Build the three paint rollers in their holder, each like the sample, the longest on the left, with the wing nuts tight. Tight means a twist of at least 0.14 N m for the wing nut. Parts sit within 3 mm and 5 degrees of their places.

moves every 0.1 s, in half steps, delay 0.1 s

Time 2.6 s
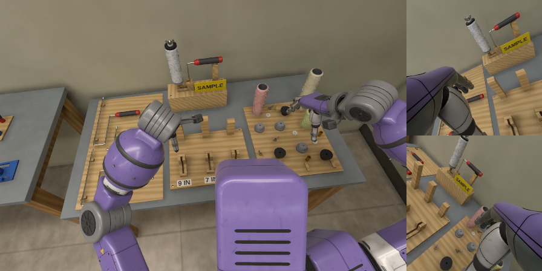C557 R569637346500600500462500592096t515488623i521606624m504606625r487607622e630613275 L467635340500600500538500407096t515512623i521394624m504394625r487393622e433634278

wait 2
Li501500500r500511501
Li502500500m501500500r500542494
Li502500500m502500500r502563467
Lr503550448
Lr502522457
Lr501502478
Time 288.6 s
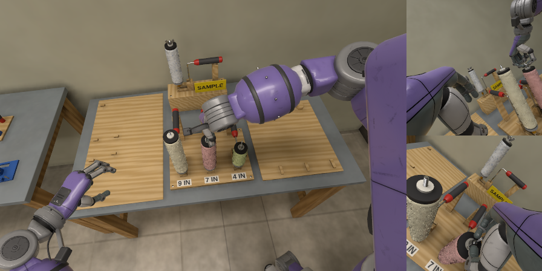C557 R497647340504599483477517596007t517531606i518563608m506544574r490540565e575580337 L426637302531581551480557421051t515486624i524420625m506421625r490460566e451633207

R501498496500598500500i500499499e439498471
R501498496500610500500
R500496498500580498500
R500498500498492498500
R500492502500418500500e543486521
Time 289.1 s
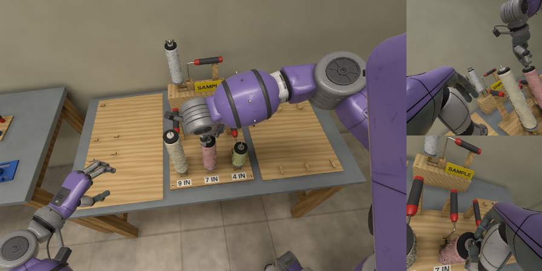C557 R497647340492599485547517587007t517532606i518563608m506544574r490540565e563581331 L426638302531581550480557420051t515486624i524420625m506421625r490460566e451633207

R501488504500388500500t501501500e566480528
R502488502500384500500t500499500e568490528
R498486502498382500500t499499501e570498527
R498490502498384500500
R498488502498384500500
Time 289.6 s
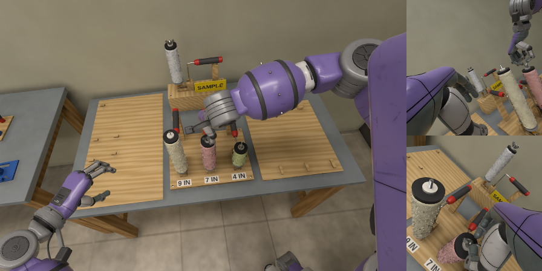C557 R497644341510598485450518585006t518532606i518562607m506544574r490540565e581579338 L426637302531581551480557421051t515486624i524420625m506421625r490460566e451632208

R498492500498384500500
R498496502498390502500
R498498502498394502500e511536508
R496500501500396502500
R496500499500392500500
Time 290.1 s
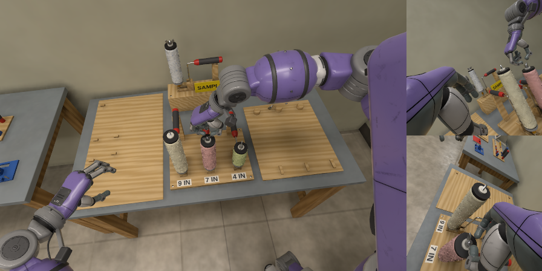C557 R497642341519598498402519511006t517532607i518562607m506544574r490540565e586586341 L426637302531581550480557420051t515486624i524420625m506421625r490460566e451633207

R496500499500390500500
R496502497498388500500e434524482
R498506498498384498500
R498508498500384498500
R499514496500384500500
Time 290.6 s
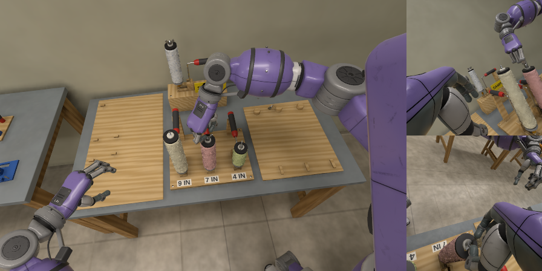C557 R496643342511598514441518421006t517532607i518562607m506544574r490540565e572595338 L426637302531581550480557420051t515486624i524420625m506421625r490460566e451633207

R501522496500392500500
R500520500502470498500e477500485
R500514502505560497500e545500528
R503506507502606498500e584502546
R503500505502616502500
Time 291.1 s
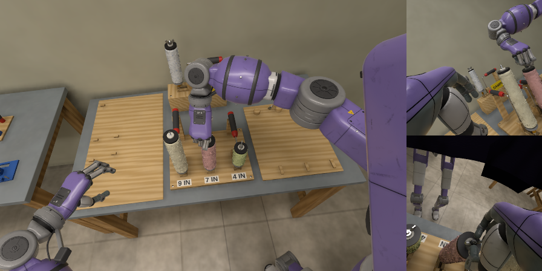C557 R495647341506598517471518406006t517532607i518562607m506544574r490540565e567597335 L426637302531581551480557421051t515486624i524420625m506421625r490460566e451633207

R503500505502620502500
R501500504500618502500e578476527
R501500504500614502500i500500501
R504500503502608502500
R504500503502606502500
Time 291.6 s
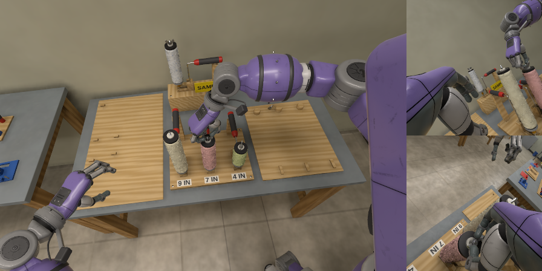C557 R496647341519598503404519480007t517532607i518562608m506544574r490540565e585591342 L426637302531581551480557421051t515486624i524420625m506421625r490460566e451633207

R504500503502606502500t501500499e511454496
R502500502500606502500
R502500500500608502500
R502502498500612500500e459472483
R500500498502614500500
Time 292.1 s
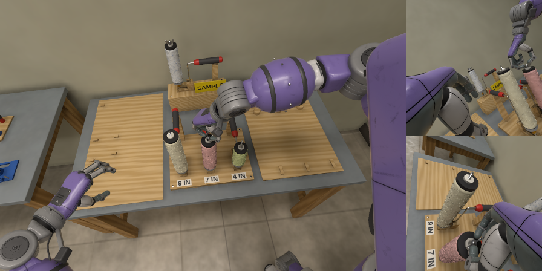C557 R497647341514598489424518562007t517531606i518563608m506544574r490540565e584583340 L426637302531581551480557421051t515486624i524420625m506421625r490460566e451633207

R500500498502614500500e436486474
R500500498502618500500i500499499
R500500498500618500500e429500467
R501500496500618500500t501501500
R501500496500572500500
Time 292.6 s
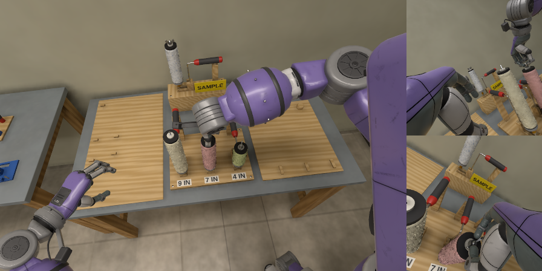C557 R497647340495599484528517594008t517531606i518563608m506544574r490540565e564580332 L426637302531581551480557421051t515486624i524420625m506421625r490460566e451632207

R498498498500484498500
R500492502498412498500i499499500e545484522
R501488504498386500500e565484530
R500488502498384500500t499500500i500501500e570490529
R498484502498384500500i500501500
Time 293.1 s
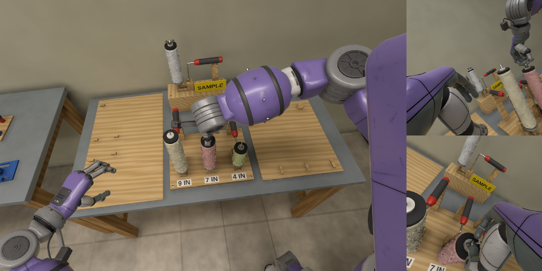C557 R497646340501598483498517598007t518532606i518562608m506544574r490540565e571579335 L426638302531581550480557420051t515486624i524420625m506421625r490460566e451633208

R498488500498386500500
R498490502498384502500e553522521
R498492502500404502500i500499500e538520514
R498496502500452502500e519510506
hold
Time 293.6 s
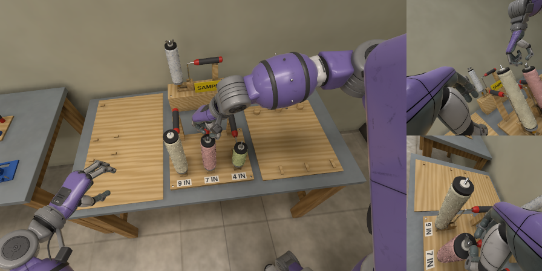C557 R497643341516598492416518550007t517532606i518563608m506544574r490540565e585582340 L426637302531581551480557421051t515486624i524420625m506421625r490460566e451633207

R500504498498498500500
hold
hold
R500498500498458500500
R498498500498416500500
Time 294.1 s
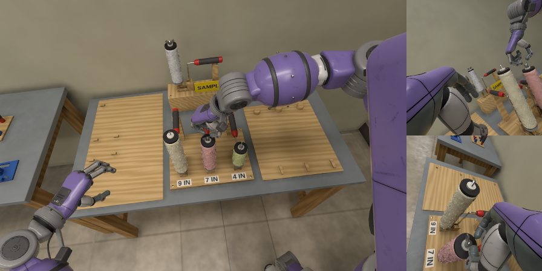C557 R497643341517598493410518541007t517531606i518562608m506544574r490540565e586583341 L426637302531581551480557421051t515486624i524420625m506421625r490460566e451633207

R498500502500400502500
R498500502500396502500
R498502500500392500500
R496502497500388500500e440524485
R496502497500386500500
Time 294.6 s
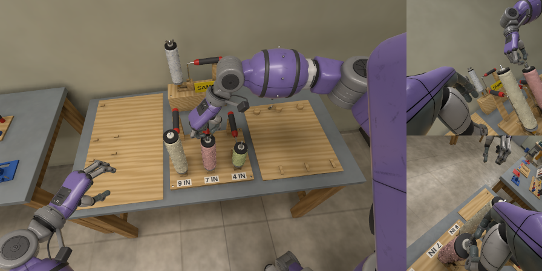C557 R496643342515599508415517450007t517532606i518562608m506544574r490540565e579594340 L426637302531581550480557420051t515486624i524420625m506421625r490460566e451633207

R498504498502384500500
R500514498502384498500
R501524496502382498500
R498520498502444498500e453500472
R498514500502534498500e524500513
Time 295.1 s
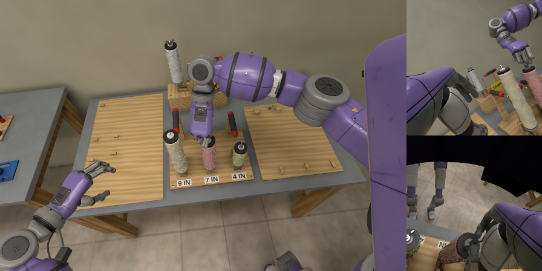C557 R495646341499599516499516401007t517532606i518562608m506544574r490540565e559597331 L426637302531581550480557420051t515486624i524420625m506421625r490460566e451633207

R503508507502598498500e577502543
R505504507500616500500e593502546
R503502505500618502500
R501500504500616502500e580482529
R501500504500612502500
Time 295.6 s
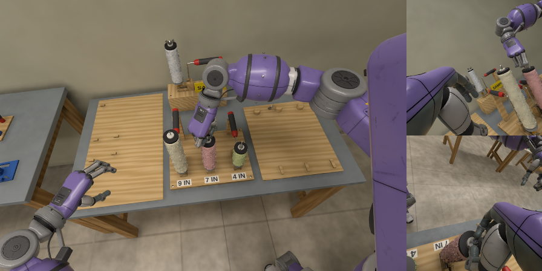C557 R496647341513598512430518431007t517532606i518563608m506544574r490540565e576597339 L426637302531581551480557421051t515486624i524420625m506421625r490460566e451633207

R501500504500608502500t501500500
R502500502500606502500
R504500503502606502500e515454499
R504500503502604502500
R502500500500606502500
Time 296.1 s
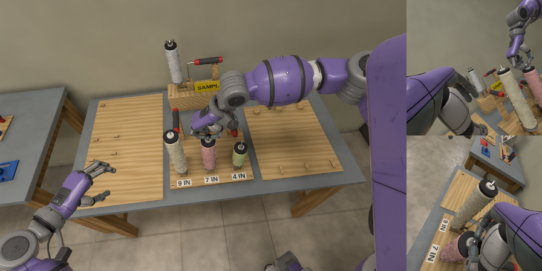C557 R497647341517598495407518531007t518531607i518562608m506544574r490540565e586585341 L426637302531581551480557421051t515486624i524420625m506421625r490460566e451633208

R500500498500610500500e462468484
R500500498500612500500t500501500
R500498498500616500500e441484478
R500500498500616500500
R500500498500616500500e433496470
